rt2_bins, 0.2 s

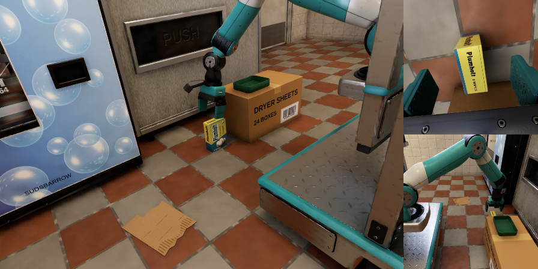R 701 131 167, 0 21 -98, 100 0 0, 94. Camera -39 659 564, 74 -47 -48, -59 -80 -11

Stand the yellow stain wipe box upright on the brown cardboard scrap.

0 127 123 112 128 128 128 109
